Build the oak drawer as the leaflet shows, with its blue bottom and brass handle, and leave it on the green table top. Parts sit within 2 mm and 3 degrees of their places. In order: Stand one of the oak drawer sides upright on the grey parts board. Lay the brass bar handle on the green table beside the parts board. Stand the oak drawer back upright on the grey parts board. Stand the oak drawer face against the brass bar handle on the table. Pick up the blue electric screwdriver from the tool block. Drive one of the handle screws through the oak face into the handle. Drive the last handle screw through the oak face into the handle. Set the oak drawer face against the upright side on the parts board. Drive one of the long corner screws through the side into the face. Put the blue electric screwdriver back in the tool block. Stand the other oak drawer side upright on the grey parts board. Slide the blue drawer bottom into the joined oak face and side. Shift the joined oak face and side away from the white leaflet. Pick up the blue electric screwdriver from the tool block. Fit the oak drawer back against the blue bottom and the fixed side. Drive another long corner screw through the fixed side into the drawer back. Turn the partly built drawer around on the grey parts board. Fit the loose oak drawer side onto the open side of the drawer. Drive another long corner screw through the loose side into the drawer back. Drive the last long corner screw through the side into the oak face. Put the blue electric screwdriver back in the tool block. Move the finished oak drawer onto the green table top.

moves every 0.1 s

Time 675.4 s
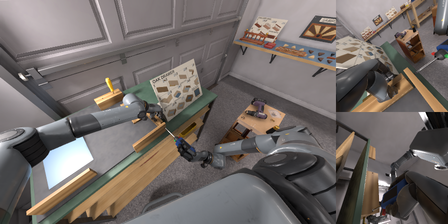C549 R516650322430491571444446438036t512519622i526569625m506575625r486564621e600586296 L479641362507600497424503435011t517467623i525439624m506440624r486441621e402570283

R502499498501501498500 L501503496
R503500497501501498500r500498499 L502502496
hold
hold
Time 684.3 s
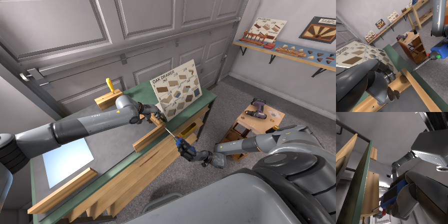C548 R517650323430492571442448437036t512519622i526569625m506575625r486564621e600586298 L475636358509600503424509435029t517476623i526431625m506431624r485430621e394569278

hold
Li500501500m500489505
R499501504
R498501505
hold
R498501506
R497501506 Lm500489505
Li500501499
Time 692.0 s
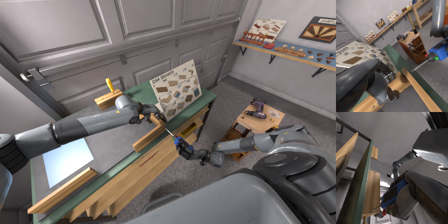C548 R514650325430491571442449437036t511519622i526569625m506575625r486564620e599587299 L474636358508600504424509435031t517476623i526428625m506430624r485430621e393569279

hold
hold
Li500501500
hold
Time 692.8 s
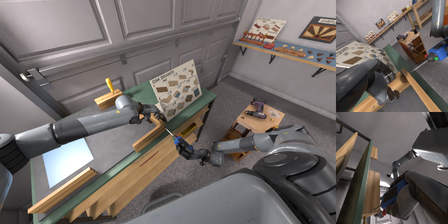C548 R514650326430491571443448437036t511519622i526569625m506575625r486564620e599587299 L474636358508600504424509435030t517476623i526429625m506430624r485430621e394569279

R492500511 Lm500489505
R492500512 Li500503499
R492499512
R492499512
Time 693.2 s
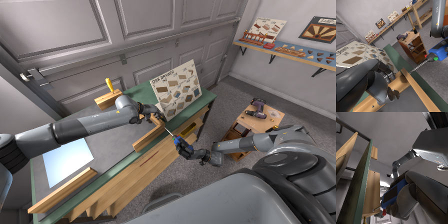C548 R514650326430491571443448437036t511519622i526569625m506575625r486564620e598587299 L474636358508600504424508435030t517476623i526430624m506430624r485430621e393569279

Li500503500m500489506
R492499512
hold
R492499512
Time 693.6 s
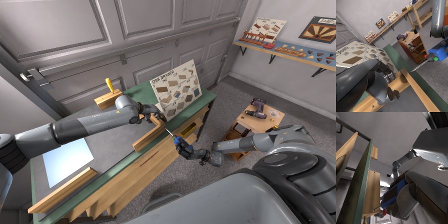C548 R514650326430491571442448437036t511519622i526569625m506575625r486564620e598587299 L474636358508600504425508435030t517476623i526430625m506430624r485430621e393569279

hold
hold
R494499510
R495499509
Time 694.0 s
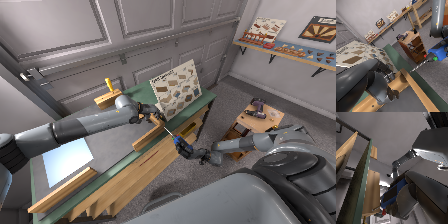C548 R514650326430491571442448437036t511519622i526569625m506575625r486564620e598587299 L474636358508600503424509435030t517476623i526430625m506430624r485430621e394569279

R495500508
R495500508
hold
hold
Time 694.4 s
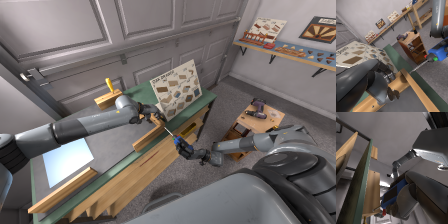C548 R514650326430491571442448437036t511519622i526569625m506575625r486564620e599587299 L474636358508600503424509435030t517476623i526430625m506430624r485430621e394569279

R496500508
R497500507
R497500506
R497500505
hold
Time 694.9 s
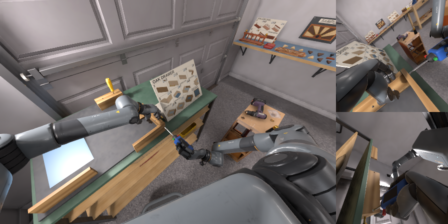C548 R514650326430491571442448437036t512519622i526569625m506575625r486564620e599587299 L475636358509600503424509435030t517476623i526430625m506430624r485430621e394569278

R498500506
hold
hold
hold
R498500505
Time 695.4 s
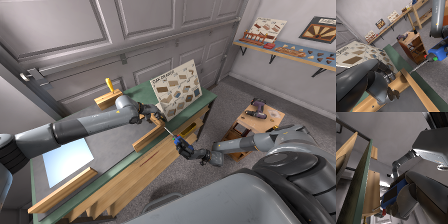C548 R514650326430492571442448437036t512519622i526569625m506575625r486564620e599586299 L475636358509600503424509435030t517476623i526430625m506430624r485430621e394569278

hold
hold
hold
R497501506 L497528494
R496501506 L497529493m500489506
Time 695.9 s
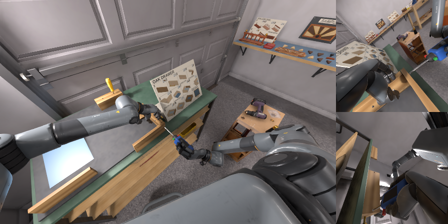C548 R514650326430492571442448437036t512519622i526569625m506575625r486564620e599586299 L475636358509600503424509435030t517476623i526430625m506430624r485430621e394569278

hold
R496500507 L498529493
Lm500490506
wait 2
R495500508
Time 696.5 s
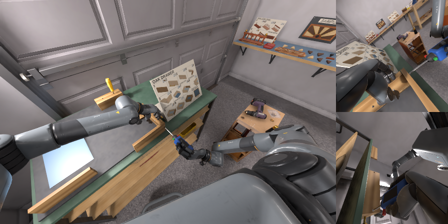C548 R514650326430491571442448437036t512519622i526569625m506575625r486564620e599587299 L474636357508600504425509435030t517476623i526430625m506430624r485430621e394569278

R494500509
R494500510
hold
R493499511
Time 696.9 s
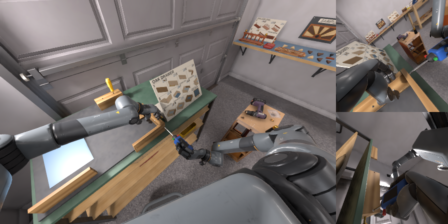C548 R514650326430491571443448437036t511519622i526569625m506575625r486564620e598587299 L474636358508600504425509435030t517476623i526430625m506430624r485430621e393569278

R493499511498501500500
L498529493
R493500511
hold
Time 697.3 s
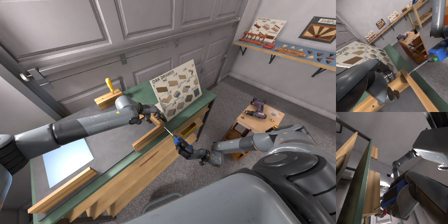C548 R514650326430492571442448437036t511520622i526569625m506575625r486564620e599587299 L474636358508600504425509435030t517476623i526430625m506430624r485430621e393569278

hold
hold
R493499512
R492499512
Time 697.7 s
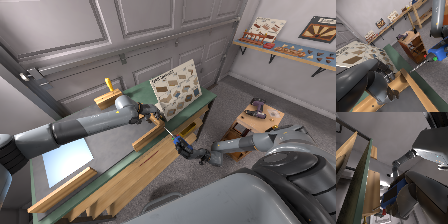C548 R514650326430492571442448437036t511520622i526569625m506575625r486564620e598587299 L474636358508600504425509435030t517476623i526430625m506430624r485430621e393569278

hold
hold
R492499513
hold
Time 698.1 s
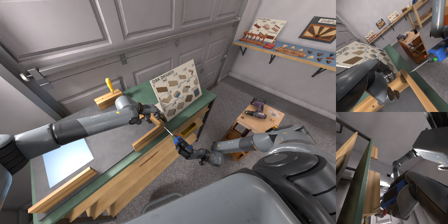C548 R513650326430492571442448437036t511520622i526569625m506575625r486564620e598587299 L474636358508600504425509435030t517476623i526430625m506430624r485430621e393569278

hold
hold
hold
hold
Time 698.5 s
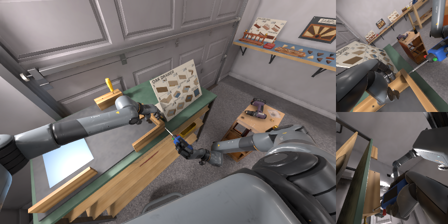C548 R513650326430492571442448437036t511520622i526569625m506575625r486564620e598587300 L474636358508600504425509435030t517476623i526430625m506430624r485430621e393569278

R491500513 Li500503499
hold
hold
Li500499500
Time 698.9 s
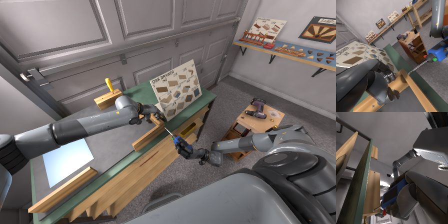C548 R513651327430492571442448437036t511520622i526569625m506575625r486564620e598587300 L474636358508600504425509435029t517476623i525433624m506429624r485430621e393569278

R491499513 Li500498501
R491499514
Rr500495499
Li500499500
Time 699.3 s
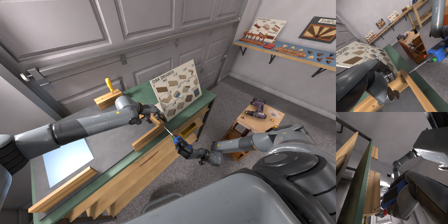C548 R513651327430492571442448437036t509520622i525568624m506575625r486565620e598587300 L474636358508600504425509435030t517476623i526431625m506429625r485430621e393569278

Li500498500
hold
Lm500492505
hold
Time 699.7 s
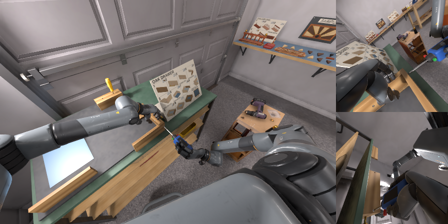C548 R513651327430492571442449437036t509519622i525568624m506575625r486565621e598587300 L474636358508600504425509435031t517476623i526430624m506429624r485430621e393569278

R492499513
R494499511r500496499
R495499509 Lm500493506
hold
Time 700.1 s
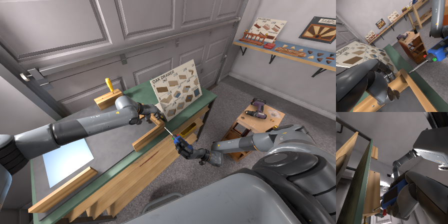C548 R513650326430492571442448437036t510519622i525568624m506575625r486565621e599587299 L474636357508600504425509435031t517476623i526430624m506429624r485430621e393569278

Li500500501
Lm500493506
Lm500493506
R495500509
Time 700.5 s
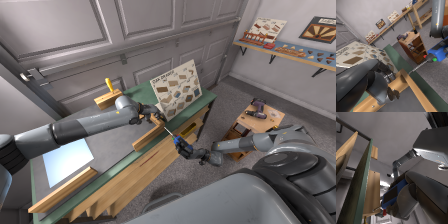C548 R513650326430492571442448437036t510519622i525568624m506575625r486565621e599587299 L474636358508600504424509435030t517476623i526430625m506429625r485430621e393569278

R497500508 Lm500493505
R497500507 Li500499500
R498500506 Lm500493505
hold
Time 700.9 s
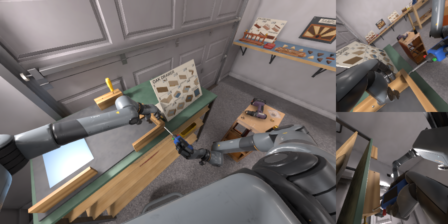C548 R514650326430492571442448437036t510519622i525569624m506575625r486564621e599587299 L475636357508600504424509435030t517476623i526430625m506429625r485430621e394569278

hold
Li500499500
R498500505
Rt510545482r500497499 Lm500494505
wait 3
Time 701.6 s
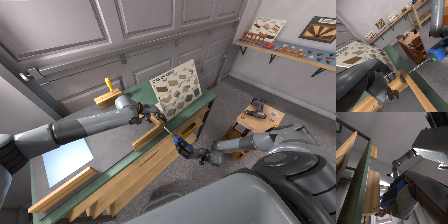C548 R514650326430492571442448437036t510519622i525569624m506575625r486565621e599586299 L475636357508600504424509435030t517476623i526430625m506429625r485430621e394569278

R497501506 Li500499499
R496501507
Li500499500
Li500500501
hold
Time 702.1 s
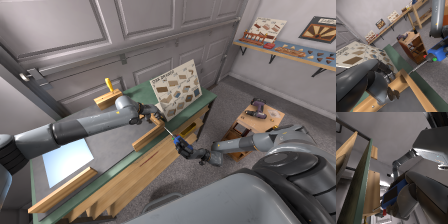C548 R513650326430492571442448437036t510520622i525569624m506575625r486565621e599587299 L474636357508600504424509435030t517476623i526429625m506430624r485430621e394569278

Li500501500
R496500508 Lm500493505
R495500509
R493500511 Li500501500
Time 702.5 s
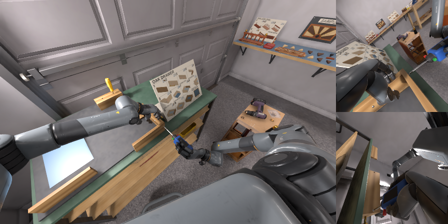C548 R513650326430492571442448437036t510520622i525569624m506575625r486565621e598587299 L474636358508600504424509435030t517476623i526429625m506430624r485430621e394569278

R492500512 Li500502500
Rt512545482r500495499
R492499513
hold
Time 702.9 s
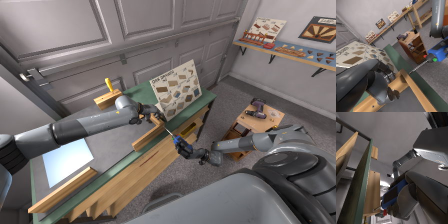C548 R513651326430492571442448437036t509520622i525568624m506575625r486565621e598587300 L474636358508600504425509435030t517476623i526429625m506430624r485430621e393569278

R491499513
hold
R491499514r500496499 Li500503500
hold
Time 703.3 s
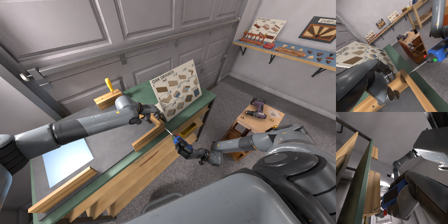C548 R513651327430492571442448437036t508520622i525568624m506575625r486565621e598587300 L474636358508600504425509435030t517476623i526429625m506430624r485430621e393569278

hold
hold
hold
hold
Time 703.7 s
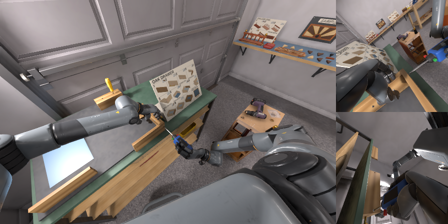C548 R513651327430492571442448437036t508520622i525568624m506575625r486565621e598587300 L474636358508600504425509435030t517476623i526429625m506430624r485430621e393569278

R490499515 Li500504499
hold
R490498514 Lm500493505
hold
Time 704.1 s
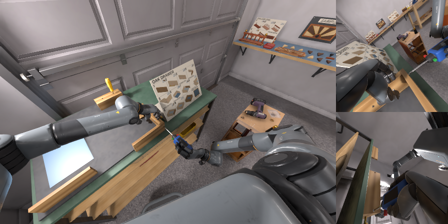C548 R513651327430492571442449437036t507520622i525568624m506575625r486565621e598587300 L474636358508600504425509435029t517476623i525432624m506429624r485430621e393569279

hold
hold
Li500500501
hold
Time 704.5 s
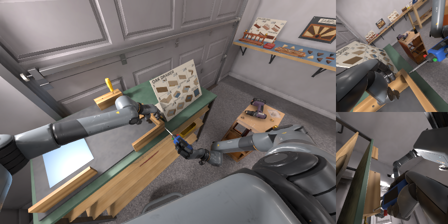C548 R513651327430492571442449437036t507520622i525568624m506575625r486565621e598587300 L474636358508600504425509435029t517476623i525432624m506429624r485430621e393569278

Li500499500
hold
R491499514 Li500498500
R493499512
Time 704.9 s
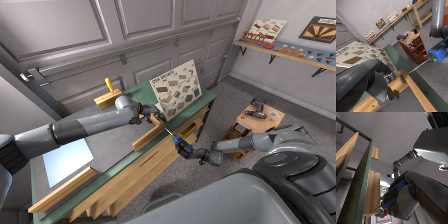C548 R513651327430492571442449437036t507520622i525568624m506575625r486565621e598587300 L474636358508600504425509435029t517476623i525432624m506429624r485430621e393569278

R494499511
R494499511 Li500498500m500494505
Li500497500
hold
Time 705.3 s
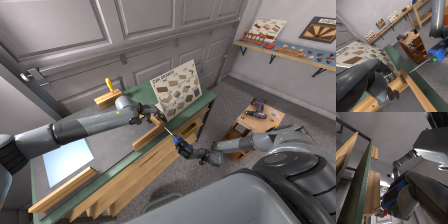C548 R513651326430492571442448437036t508519622i525568624m506575625r486565621e598587300 L474636358508600504424509435030t517476623i526431624m506429624r485430621e393569278

Lm500495505
R494499510
R496499508 Li500500501
R497500507
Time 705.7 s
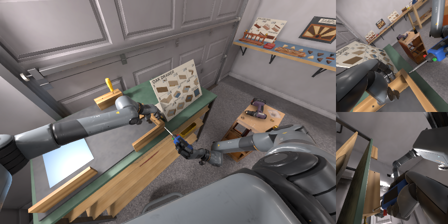C548 R513650326430492571442448437036t508519622i525568624m506575625r486565621e598587299 L474636358508600504424509435031t517476623i526429624m506429624r485430621e393569278

R497500506498500501500
hold
R498500506
hold
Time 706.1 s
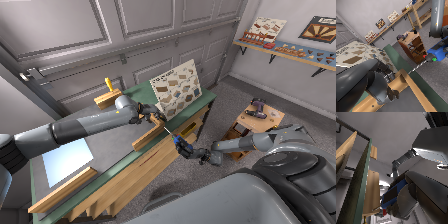C548 R514650326430492571443447437036t509519622i525568624m506575625r486565621e599587299 L475636357509600504424509435030t517476623i526430625m506430624r485430621e394569278

hold
hold
Li500501500
R498500505
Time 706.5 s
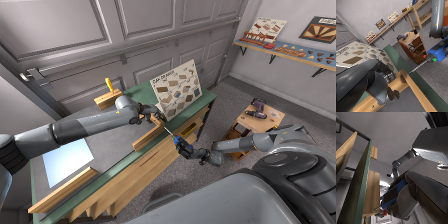C548 R514650326430492571443447437036t509519622i525568624m506575625r486565621e599587299 L475636357509600504424509435030t517476623i526430625m506430624r485430621e394569278

hold
Lm500494506
hold
R500501503
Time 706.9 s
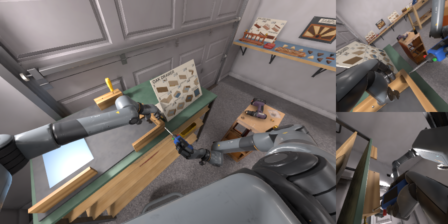C548 R514650326430492571443447437036t509519622i525568624m506575625r486565621e599587299 L475636357509600504424509435029t517476623i526430625m506430625r485430621e394569278

R502501501
R507501495t510545482r500498499
R514501487
R515501486 L497527493
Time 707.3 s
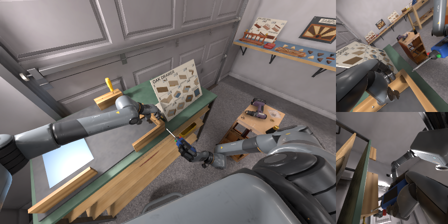C548 R518650322430492571443447438036t509519622i525568625m506575625r486565621e601586297 L475636357509600504424509435029t517476623i526430625m506431625r485430621e394569278

R511501490r500496499 L497525494m500492505
R506501496 L498521495
R502500500 L499515496
Rr500498499 L499510498
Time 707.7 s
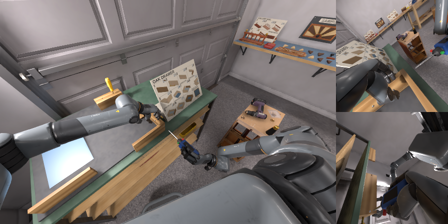C549 R521650319430492571443447438036t509519622i525568625m506575625r486564621e602585295 L475636357508600502424507435030t517476623i526430625m506429625r485430621e394568278

L500504500
L501496500
Rt510545482r500496499 L501484501
L501476501m500498500
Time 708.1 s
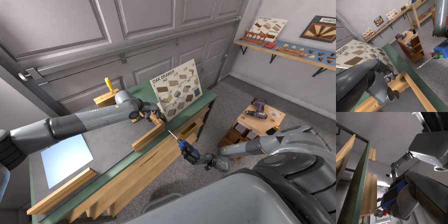C549 R521650318430492571443446438036t509519622i525568625m506575625r486565620e602584295 L475632356507600498424504435033t517476623i526430625m506423629r485430621e394566278

L500476500m500505496e498485502
L500485499m500506496e499488502
L500493499e500495501
Lm500502499
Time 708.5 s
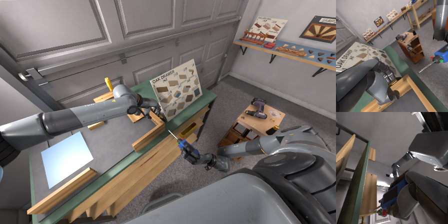C549 R521650319430492571443446438036t509519622i525568625m506575625r486564621e602584295 L475625356506600497424503435030t517476623i526430625m506429625r485430621e394561278

Lm500501499
hold
hold
R500500499
R500500497
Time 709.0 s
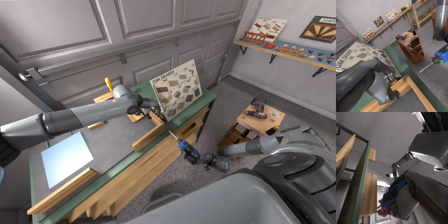C549 R521650318430492571443446438036t509519622i525568625m506575625r486564621e602585295 L475625356506600497424503435030t517476623i526430625m506430624r485430621e394562278

R500500497 L500501499
Rt509545482r500497499
hold
hold
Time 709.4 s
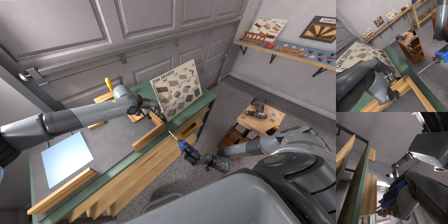C549 R521650318430492571443446438036t509519622i525568624m506575625r486565621e602585294 L475626356506600497424503435030t517476623i526430625m506430624r485430621e394562278

hold
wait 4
R500497503498504500500 L493497498500497500500
R499494508496510500500 L485495496500493500500
R499491515494517499500 L473491492500487501500
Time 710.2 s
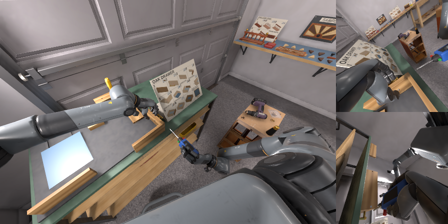C549 R521650319435495576439445444036t509519622i525568624m506575625r486565621e603584293 L472625355506600497427503431030t517476623i526430625m506430624r485430621e391561276

R498487522492522499500 L463487489500482501500
R496483527490526498500 L455484488500479501500
R494480530488528497500 L450483487500476501500
R491479532488528497500 L448482486499474501500e476487463
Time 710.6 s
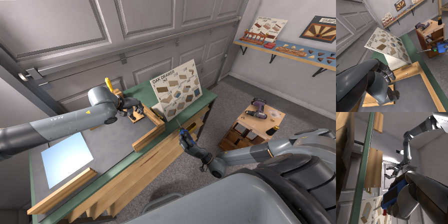C549 R520643333472512595421441484036t509519622i525568624m506575625r486565621e607581290 L451617349505600499456502410030t517476623i526430625m506430624r485430621e380558263

R490478533488527497500 L447482485499473502500e480483465
R488476531487525497500 L446481485499473502500
R487475530487523498500 L445481485499473502500
R486474529487521498500 L444481485499473502500
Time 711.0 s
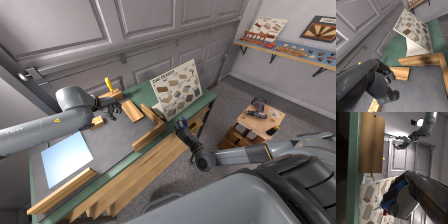C549 R516633347507531595420445524036t509519622i525568624m506575625r486565621e608582288 L428609343503600500495500400030t517476623i526430625m506430624r485430621e373551247

R486473528487520498500 L445482486500473502500
R485470528486519500500e485517510 L450483487500476502500
R485469526486517501500e481517515 L458486489499480501500
R486467525485515502500e479515518 L471490493499485501500
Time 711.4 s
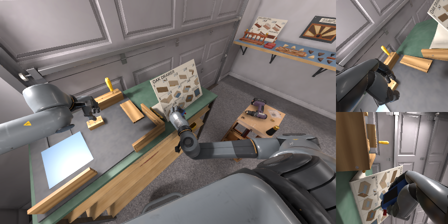C549 R511622358531550581431454555036t509519622i525568624m506575625r486565621e602589292 L408602338501600501528500404030t517476623i526430625m506430624r485430621e370545235

R488466523483514504500e477513520 L483494496499491501500
R489465520482512506500e477509521 L492497498
R491464517482510508500e478505522
R493464514481508509500e481501521 L500500499500500500500
